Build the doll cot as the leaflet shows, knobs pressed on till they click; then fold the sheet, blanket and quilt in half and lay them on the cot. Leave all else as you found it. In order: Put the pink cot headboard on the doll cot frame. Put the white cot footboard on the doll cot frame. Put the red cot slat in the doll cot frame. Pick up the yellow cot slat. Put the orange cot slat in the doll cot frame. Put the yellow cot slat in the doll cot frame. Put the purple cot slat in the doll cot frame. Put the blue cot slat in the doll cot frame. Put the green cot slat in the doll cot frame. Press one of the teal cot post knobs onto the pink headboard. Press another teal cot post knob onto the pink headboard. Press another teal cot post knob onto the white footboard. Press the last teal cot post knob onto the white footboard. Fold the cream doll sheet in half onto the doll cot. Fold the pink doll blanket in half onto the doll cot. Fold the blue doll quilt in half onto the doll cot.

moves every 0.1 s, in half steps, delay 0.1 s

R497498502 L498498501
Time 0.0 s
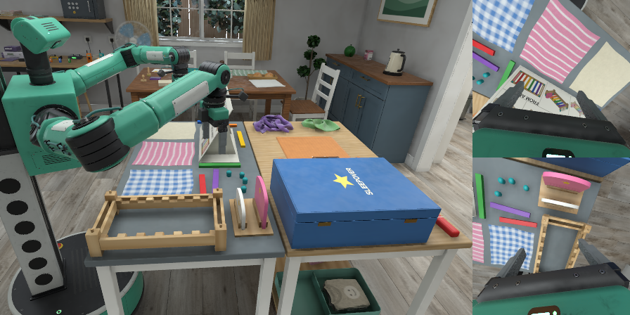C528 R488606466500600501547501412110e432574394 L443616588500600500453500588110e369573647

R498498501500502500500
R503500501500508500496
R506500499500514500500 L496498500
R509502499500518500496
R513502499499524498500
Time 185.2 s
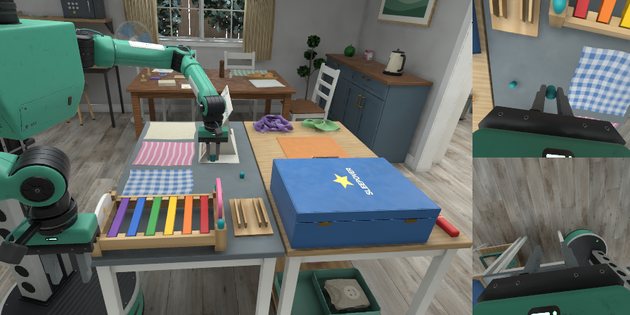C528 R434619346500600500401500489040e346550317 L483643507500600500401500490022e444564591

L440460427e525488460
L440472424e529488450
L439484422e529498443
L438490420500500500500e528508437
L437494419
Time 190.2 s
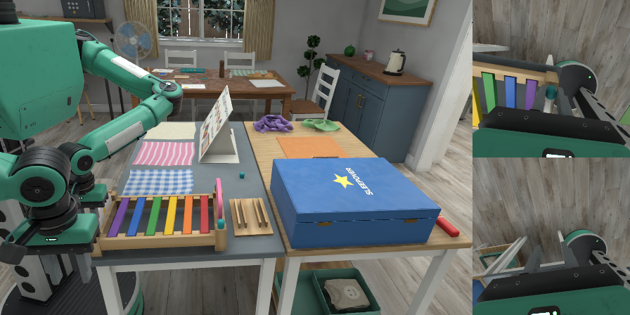C528 R434619346500600500401500489040e346550317 L405650414499600499401499490022e446580498

L498510501
L498510504
L498506504
L499498503
hold
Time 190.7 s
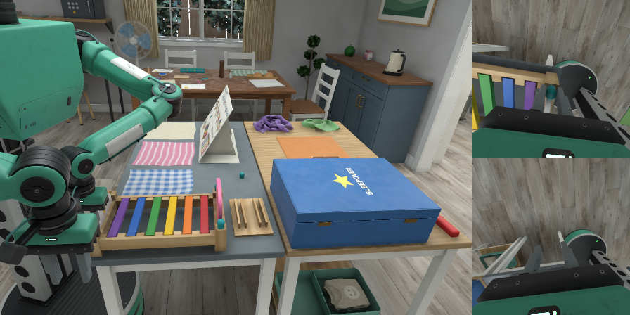C528 R434619346500600500401500489040e346550317 L405653414499600499401499490022e445581498

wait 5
L498502501
L498508501
L497514502
hold
L498514504
hold
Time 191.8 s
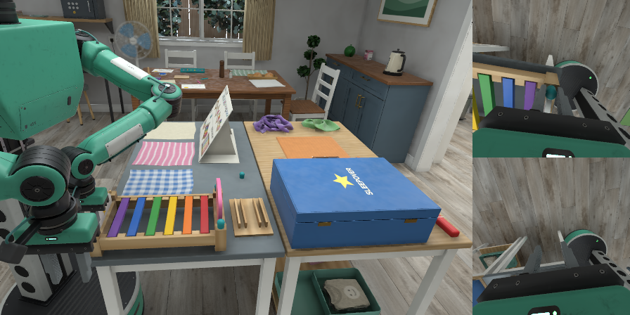C528 R434619346500600500401500489040e346550317 L405653414500600499401500490022e445582498

hold
hold
L497514502
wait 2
L497508502
L497506502
L497502502
L497500502
L497496502
L497494502
hold
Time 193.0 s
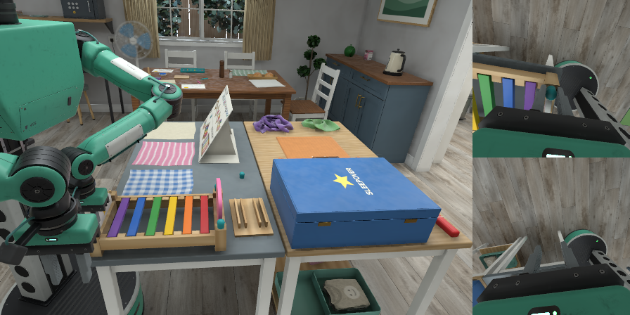C528 R434619346500600500401500489040e346550317 L405653414500600499401500490022e445582498

L497492502
hold
hold
hold
L498498501
hold
hold
hold
L499498503
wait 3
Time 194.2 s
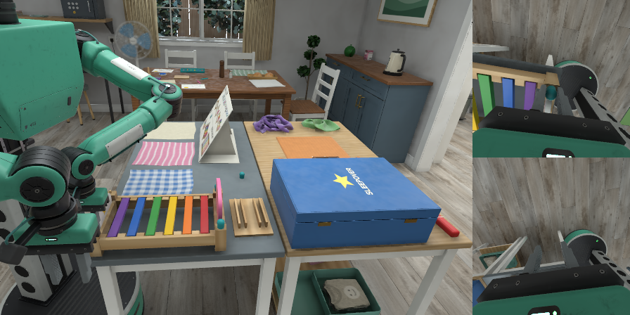C528 R434619346500600500401500489040e346550317 L405653414499600499401499490022e445582498

L498498501500500500514
hold
hold
hold
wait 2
L498482504
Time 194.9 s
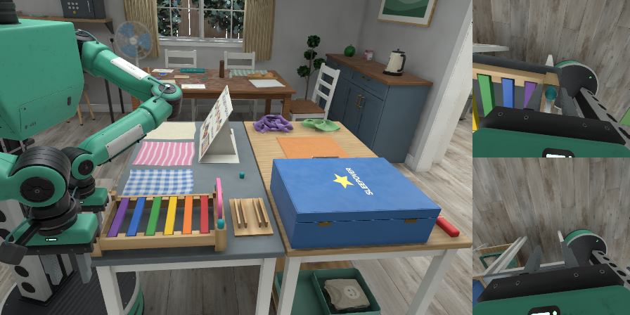C528 R434619346500600500401500489040e346550317 L405653414499600499401499490036e445582498

L498464504502500499500
L499446503
L499436503
L511432514
L521438532
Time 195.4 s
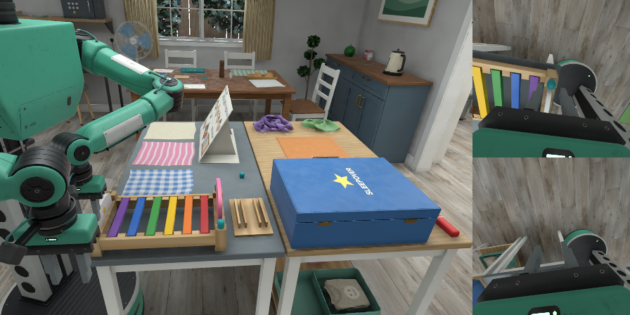C528 R434619346500600500401500489040e346550317 L405642414500600500401500490036e447576497

L541460553
L554482570
L562494580
L563496581
L563496581
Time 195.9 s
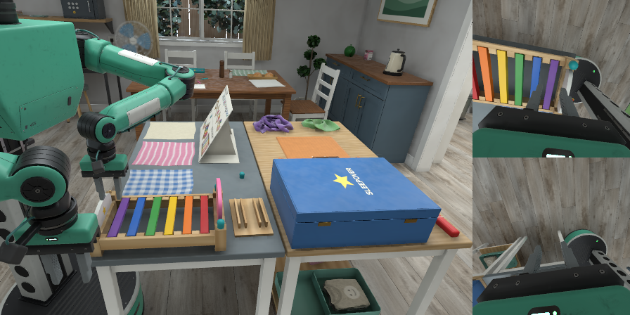C528 R434619346500600500401500489040e346550317 L418634430500600500401500490036e454570513

L563496581
L563496581
L563496581502500499500
L563496581
L563496581
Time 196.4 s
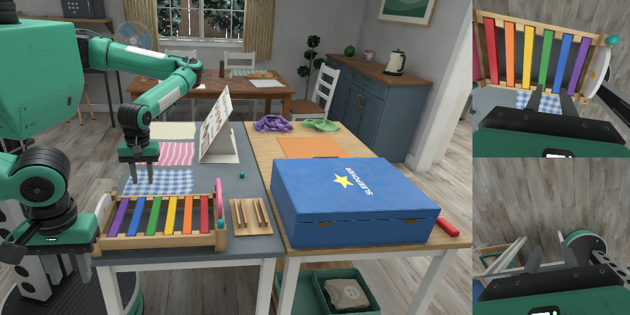C528 R434619346500600500401500489040e346550317 L436634451500600500401500490036e458567539

L563496581
L563496581
L563496581
L563496581
L563496581
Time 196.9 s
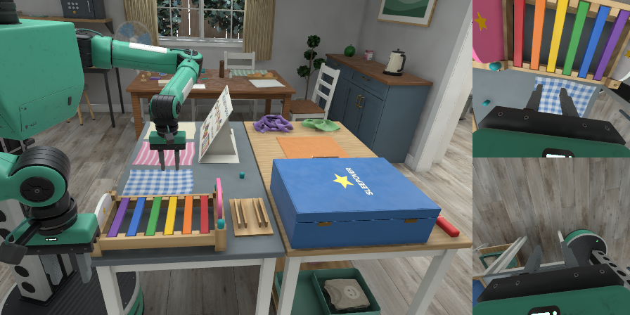C528 R434619346500600500401500489040e346550317 L453633471500600500400500490036e456564562

L564498580
L567504574
L573510568e483490543
L576514564
L579514562500500500500
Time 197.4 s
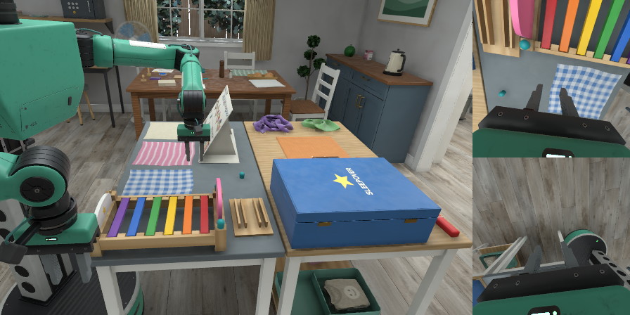C528 R434619346500600500401500489040e346550317 L472634490500600500400500490036e450561579

L577516563
L580516564
L579516562
L578516560
L578518560
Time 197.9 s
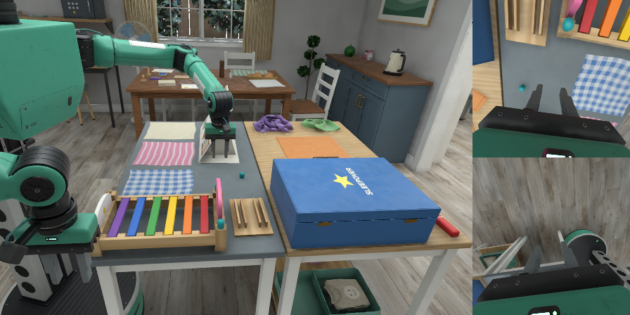C528 R434619346500600500401500489040e346551317 L494639506500600500400500490036e447562585

L576520561
L567530565
L555540565
L541552561
L528556551
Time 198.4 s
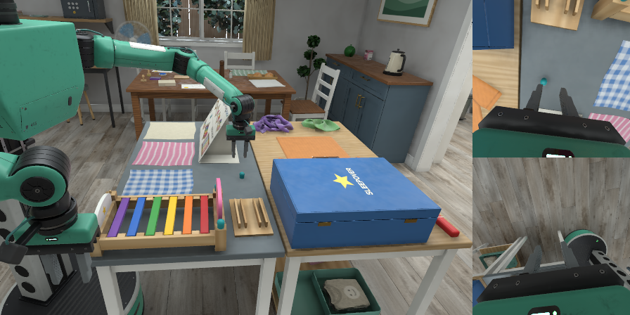C528 R434619346500600500401500489040e346551317 L512647522500600500400500490036e447565585

L516556535
L507552519
L501542509
L498530504
L497516502
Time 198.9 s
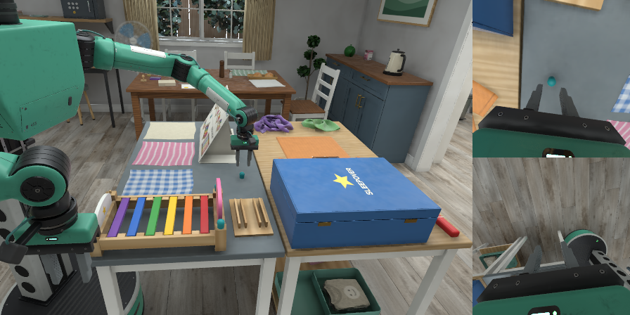C528 R434619346500600500401500489040e346551317 L516661529500600500401500490036e446572584

hold
L498498501500500500500
hold
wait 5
L499520503
L498540504
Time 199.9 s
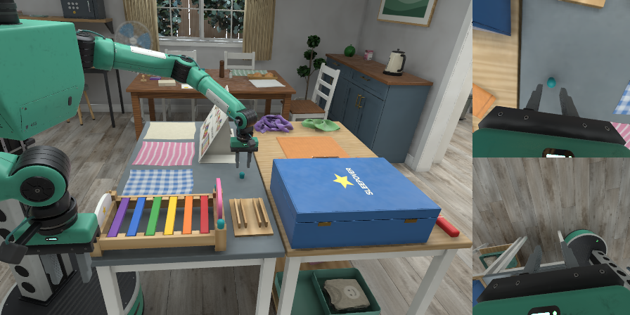C528 R434619346500600500401500489040e346551317 L516662529500600500401500490036e446573583

L497550502e506522475
L498546501
L498528501
hold
hold
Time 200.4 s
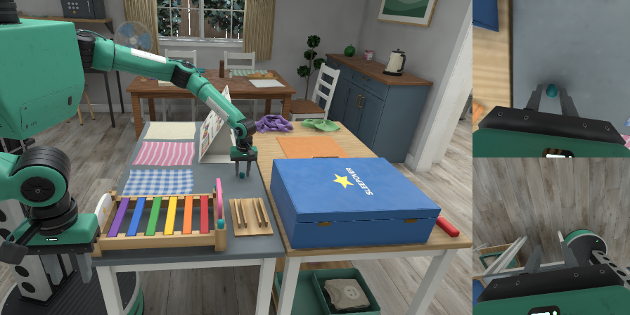C528 R434619346500600500401500489040e346550317 L516673529500600500401500490036e447578579

hold
hold
L498500501500500500464
hold
hold
hold
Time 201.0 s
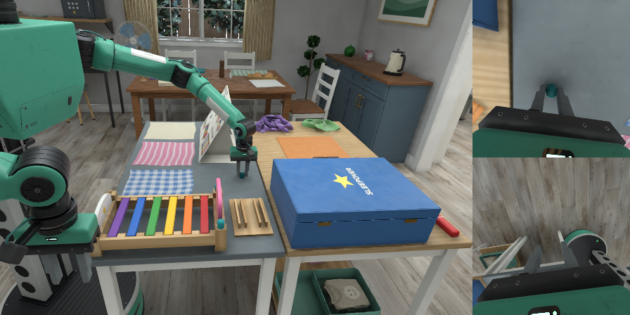C528 R434619346500600500401500489040e346550317 L515673529500600500401500490022e447578579

hold
hold
L500484500
L499466498
L499448498
L498434497
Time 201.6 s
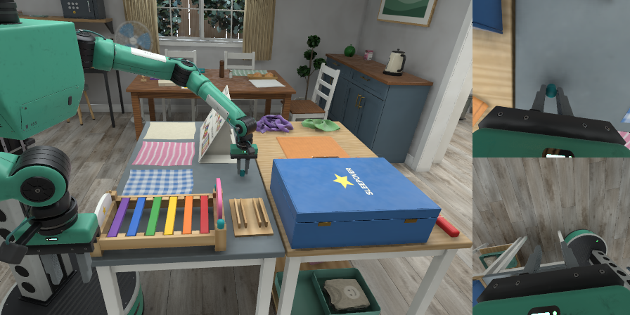C528 R434619346500600500401500489040e346550317 L515669529500600500400500490022e447576580

L488424488
L474422480
L451436469
L432450457
L419460451
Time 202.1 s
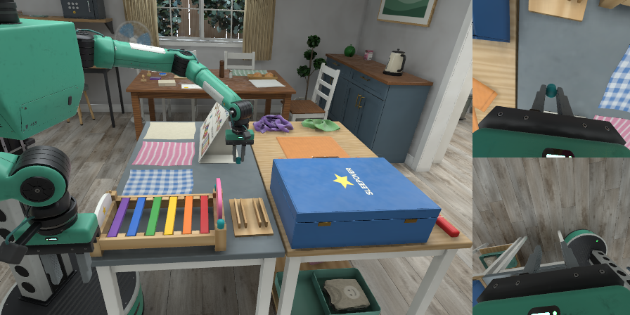C528 R434619346500600500401500489040e346550317 L508651523501600500401501490022e446568587

L415462448
L418462449
L417462447e503482501
L415464448
L415466448
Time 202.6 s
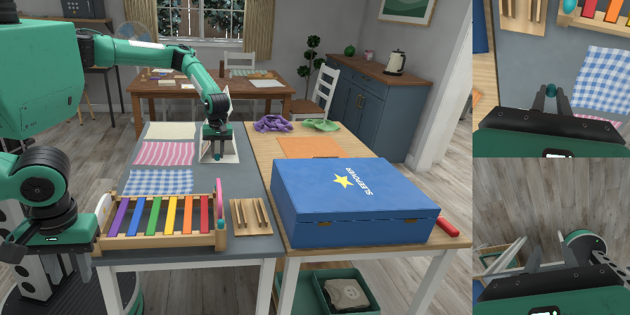C528 R434619346500600500401500489040e346550317 L487641510501600500400501490022e444563590

L414476449
L410486451
L410494451
L410496451500500500500
L408496452
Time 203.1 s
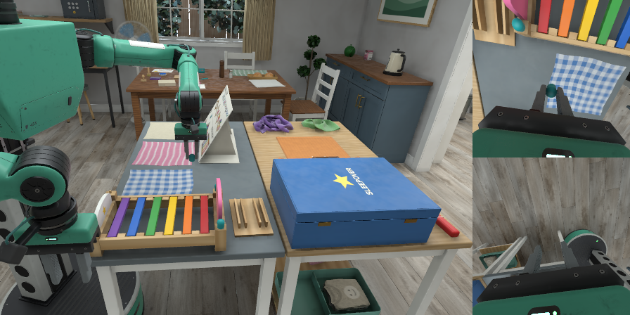C528 R434619346500600500401500489040e346550317 L464637496500600501401500490022e446563587

L406496452e520506460
L408496452
L407496450
L407496450
L407496450
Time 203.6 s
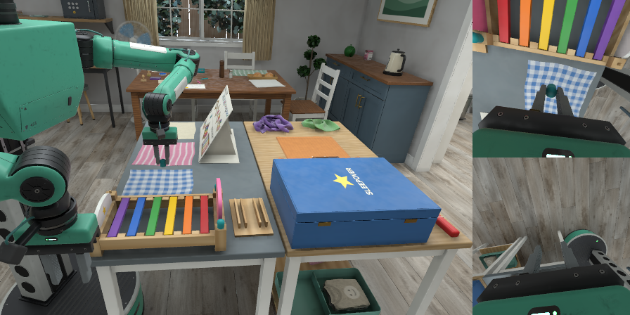C528 R434619346500600500401500489040e346551317 L439636483500600501401500490022e451565576

L408496452
L408496452
L408496452
L410498451e512524411
L418508456e506524413
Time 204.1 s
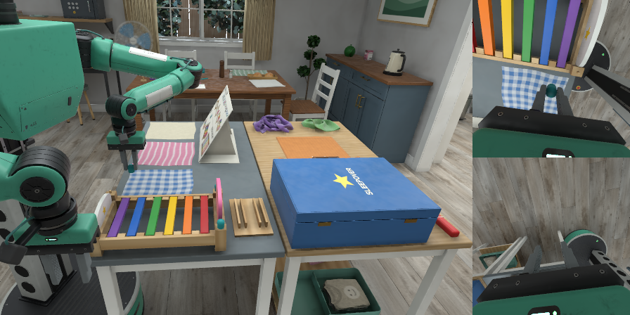C528 R434619346500600500401500489040e346551317 L415636470500600501401500490022e456572556

L428518461
L447528474
L465534484497500499500
L483532494
L491528501
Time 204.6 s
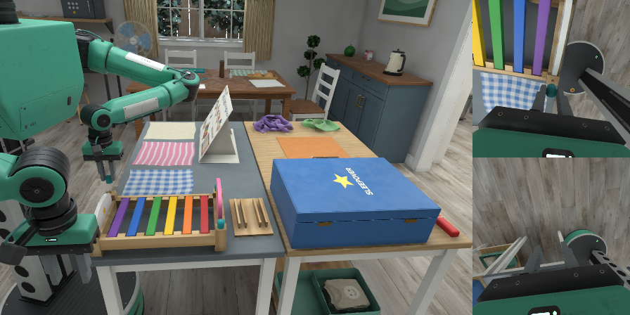C528 R434619346500600500401500489040e346550317 L400642462500600501401500490022e455579538

L497516502
hold
hold
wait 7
L499502503
L499506505
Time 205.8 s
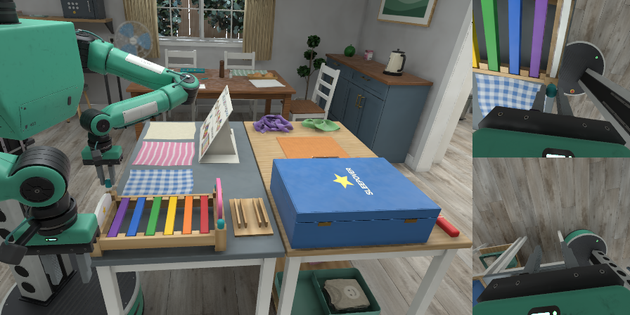C528 R434619346500600500401500489040e346550317 L400645462500600500400500490022e454582538

L499508505
L500510504
L499510503
L498510501
L498510501
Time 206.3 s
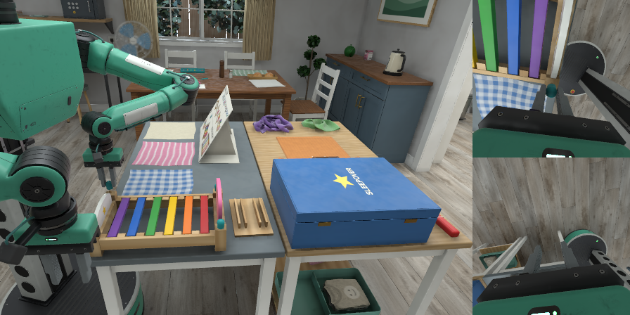C528 R434619346500600500401500489040e346550317 L400648463500600500400500490022e454583538

L498510504
L498510504
L498510501
L498510501
L497510502
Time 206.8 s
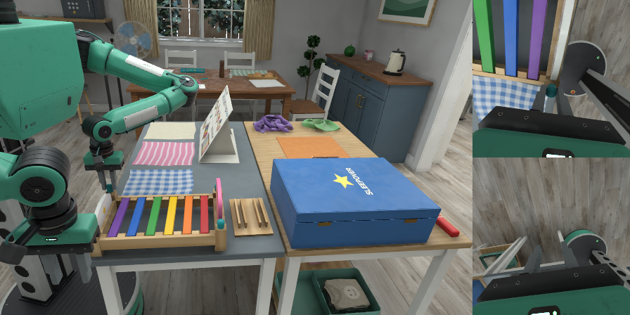C528 R434619346500600500401500489040e346550317 L400651463500600500401500490022e453585539

L499510503
L499508503
L499498503
hold
hold
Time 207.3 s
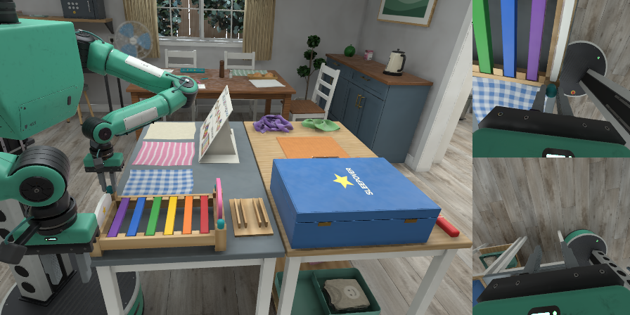C528 R434619346500600500401500489040e346550317 L400652463500600500400500490022e453586539

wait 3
L498502501
L498506501
L499512503
L499514503
hold
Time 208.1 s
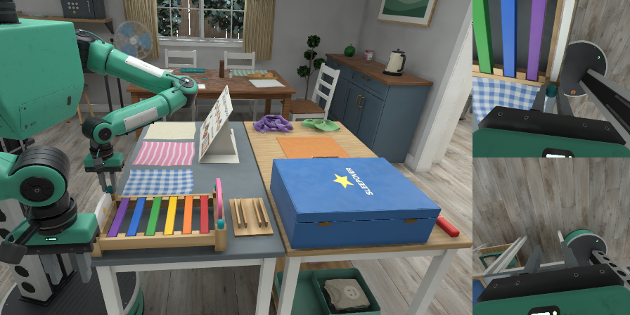C528 R434619346500600500401500489040e346550317 L400652463500600500400500490022e453586539

hold
hold
L499512503
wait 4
L499510503
L499506503
L499504503
L499500503
L499498503
L499494503
hold
hold
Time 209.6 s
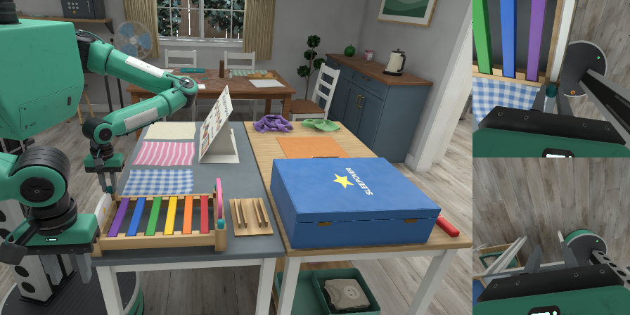C528 R434619346500600500401500489040e346550317 L400652463500600500400500490022e453586539

hold
hold
hold
L499498503
hold
L499498503
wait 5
L499498503500500500514
hold
hold
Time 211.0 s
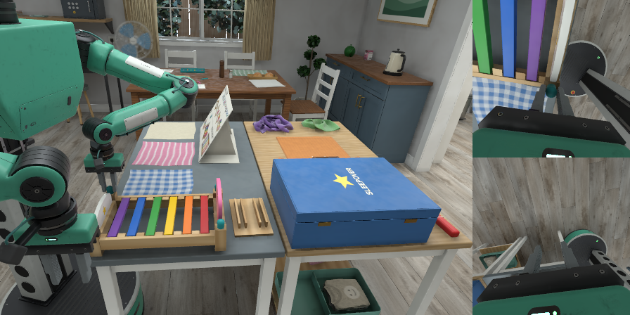C528 R434619346500600500401500489040e346550317 L400652463500600500400500490034e453586539

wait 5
L497500502
hold
hold
L499496503
L498484501
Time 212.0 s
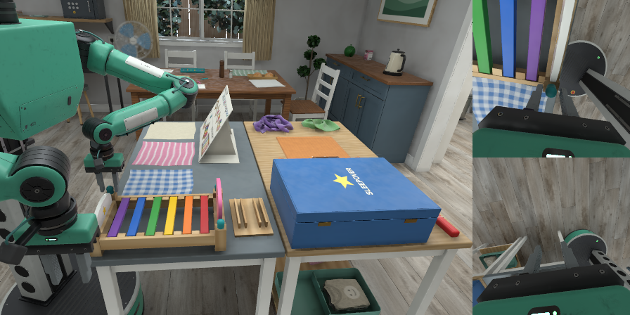C528 R434619346500600500401500489040e346550317 L400652463500600500400500490036e453586539

L498468501
L498450501
L499436503
L501422502
L505416501500496500503
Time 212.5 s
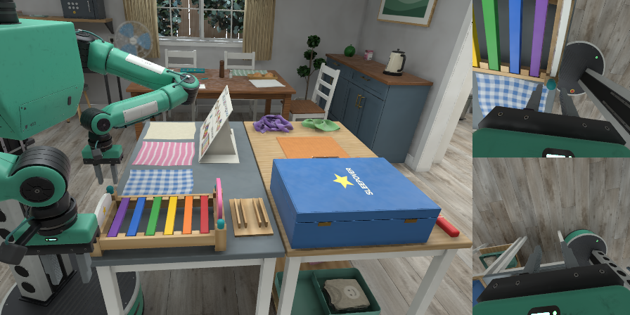C528 R434619346500600500401500489040e346550317 L400643463500600500400500490036e455581538

L518428503500488500500
L532448507500480500500
L545470508500474500500
R499498505 L553484510500468500503
R499498514500496500500 L556488511502466499500
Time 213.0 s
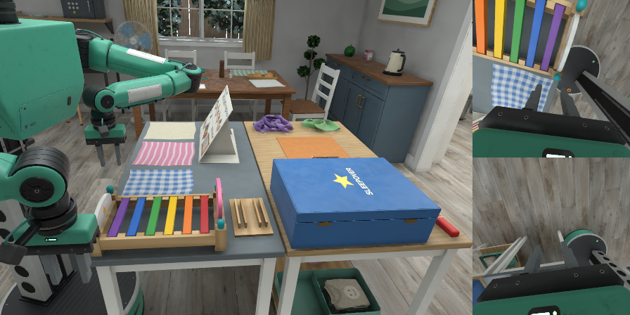C528 R434619346500600500401500489040e346550317 L407627463500600500403500477039e457573542

R498498527500490500500 L557486510502466499503
R497498541500484500500 L557488510500466500500
R497500553500478500500 L556488508499466498500
R497500569500474500500 L556488511499466498500e499482529
R498500583500470500503 L556488511500466500504e499484529
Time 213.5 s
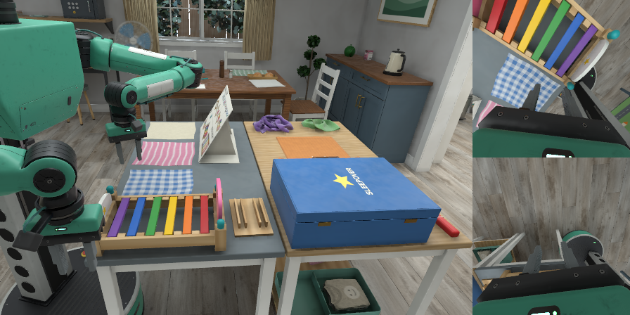C528 R434619354500600500402500479040e349551317 L422624465500600500414500448045e457570552

R496502586500466500500 L557488510500466500500
R496502586500466500500 L556488508499466498500
R496502586500466500500 L556490508499466498500
R497502588500466500500e559498516 L557494506500466500500
R499502587500466500500e560496518 L559498502500466500500
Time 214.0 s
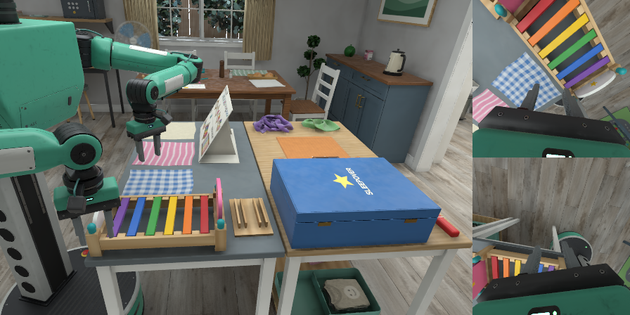C528 R433620376500600500413500451043e360551320 L437621467500600500435500424049e456567559

R499500587502466499503e564500525 L561500501499466498500
R497500588500468500500e564504525 L563502500501466497500
R496500586500468500500e567504530 L562502498502466499500
R497502585500466500500e570502535 L560502499500466500500
R497502585501466502500 L560502499499466498500
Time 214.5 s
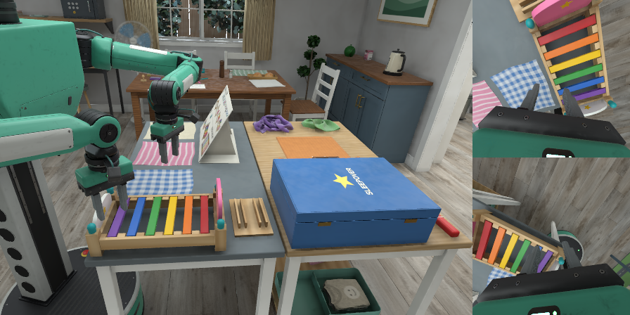C528 R433621398500600499432500427046e376551326 L454621466500600501461501408049e456567559

R497502588500466500500 L561502501499466498500
R497502588502466499500 L560502499499466498500
R496502586502466499500 L557502498499468498500
R497502585500468500503 L553502499499470498500
R497502585500468500500e567500558 L544502499500474500500
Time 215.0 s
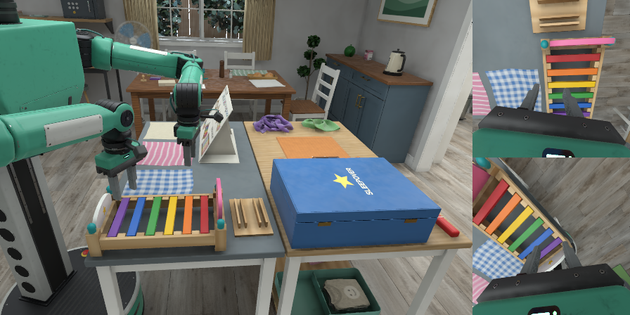C528 R433622421500600500458500409046e394553337 L470622465500600500491500400049e456568558

R497502585500466500500 L537500499500478500500
R497500585500466500500 L528498500499484498500
R495500585500468500500 L519498500501490497500
R495502582502470499500
R498502574502470499500 L500498500500498500500
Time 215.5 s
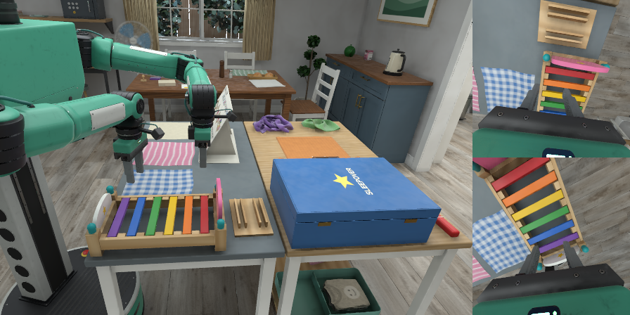C528 R433623443500600499487499401049e412553354 L480623465500600500509500400049e457568556

R498502562500474500500
R496500551500480500500
R498500539500486500500
R498500527502490499500
R497500514502494499500
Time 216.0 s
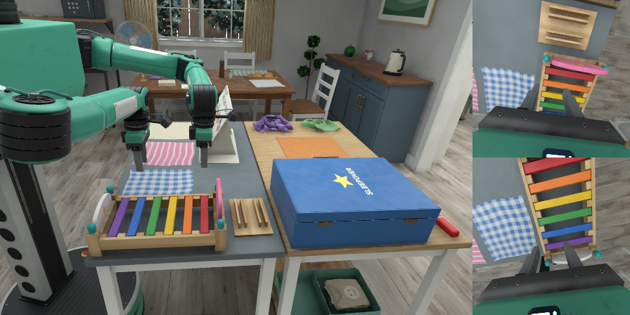C528 R433624459500600500508500400049e421555368 L480623465500600500510500401049e457568555

hold
hold
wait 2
R499498498 L497498499
hold
R499500498
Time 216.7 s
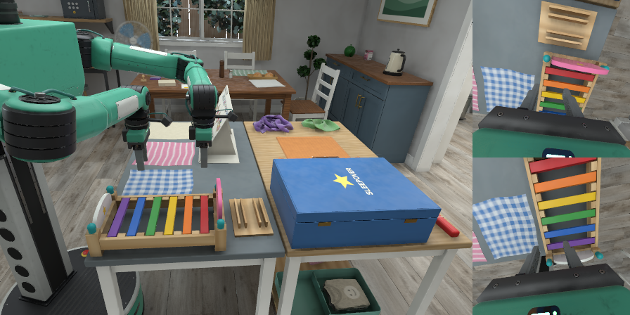C528 R433624460500600500511500401049e421555369 L480623465500600500510500401049e457568556

L497498499
hold
hold
B499501500
B498505500
B496510500
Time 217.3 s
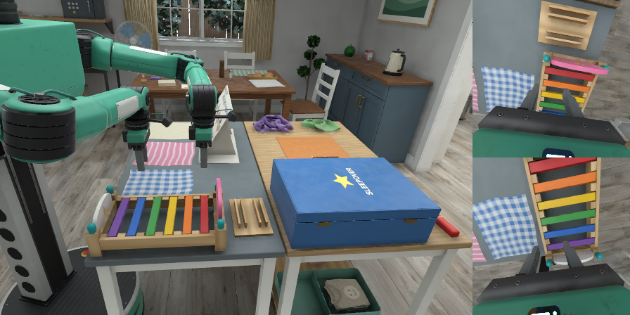C528 R433624460500600500511500401049e421555369 L480623465500600500510500401049e457568556

B493516500
B490521500
B488527500
B486532500
B483537500
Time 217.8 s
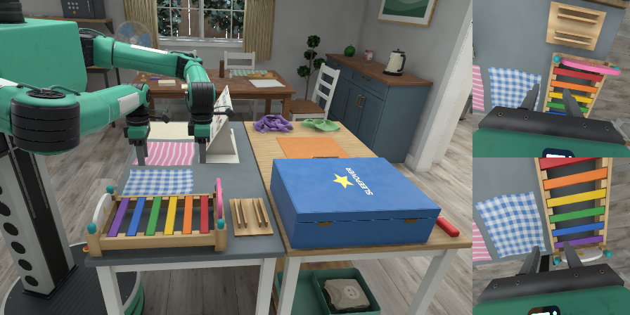C528 R431624470500600500511500401049e419555379 L478623474500600501510501401049e455568565

B481541500
B479546499
B478550499
B476553500
B474557500
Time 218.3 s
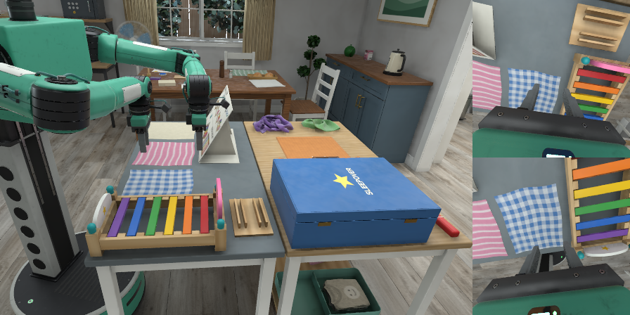C528 R425624493500600500510500401049e414555402 L473623498500600500510500400049e449568589

B473560500
B471563500
B470564500
L498498501 B470566500
R497498499 B470568499
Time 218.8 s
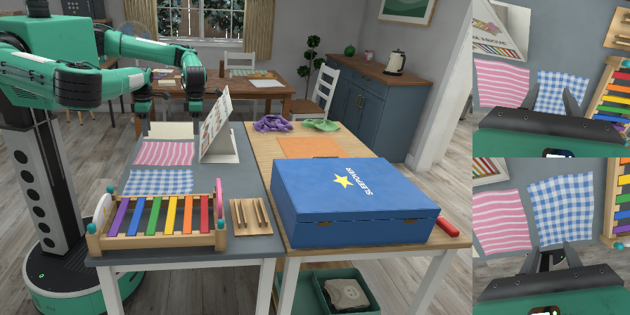C528 R418624528500600500510500401049e406555437 L465623533500600500510500401049e442568623

B469569499
B468570500
B469569500
B469569500
B469568500
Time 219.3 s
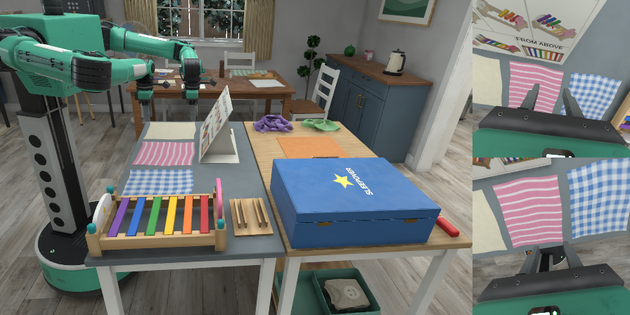C528 R409624567500600500510500401049e398555476 L457623571500600500510500400049e434568662

B469567500
B470565499
B471563500
B473561500
B475557500
